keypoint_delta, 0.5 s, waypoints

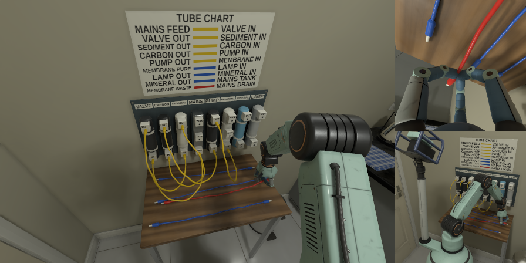R 363 684 493, 17 98 8, -21 -4 98, 0, tips 0 -12 132, 2 1 132, -8 5 131. Base. Head -8 36. Camera 1547, 0 59 81, 100 0 0

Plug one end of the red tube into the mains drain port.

R500376504517497485500498518t500521482i474485469m523486474 E500500
